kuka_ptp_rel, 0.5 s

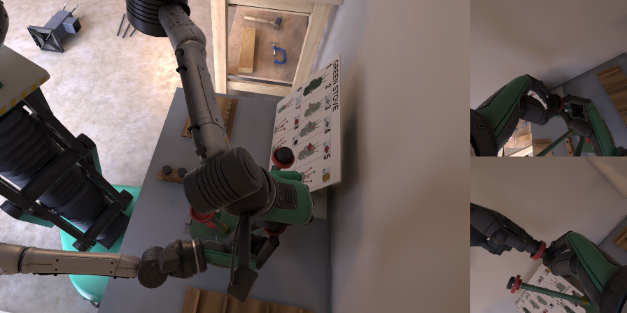R joints 38 -2 -44 46 146 -17 -22, 602 156 345, 11 99 6, 98 -10 -19, 0, tips 17 46 123, 22 54 125, 5 48 123, -10 43 56, -22 42 51. L joints 79 15 -80 60 45 -94 75, 609 142 398, -19 8 -98, -79 -61 11, 19, tips 22 -33 123, 20 -72 126, 5 -63 124, -10 -40 60, -21 -40 54. Torso joints 450. Base. Camera 633 -29 883, -26 42 -87, 84 55 2

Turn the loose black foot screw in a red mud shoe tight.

R: PTP_REL {A1 -0.09, A2 -0.07, A3 0.07, A4 0.12, A5 -0.03, A6 0.26, A7 -0.09}
L: PTP_REL {A1 -1.07, A2 5.30, A3 2.20, A4 6.38, A5 3.30, A6 7.49, A7 -14.32}
L: GRIP(4.1)
L: SET_thumb({thumb_x -5.4, thumb_y -0.4, thumb_z -0.1})
L: SET_index({index_x 0.1, index_y 1.6, index_z -0.1})
L: SET_middle({middle_x -0.1, middle_y -1.3, middle_z 1.5})
L: SET_ring({ring_x 0.1, ring_y -1.8, ring_z -3.2})
L: SET_little({little_x -0.7, little_y -2.0, little_z -3.4})
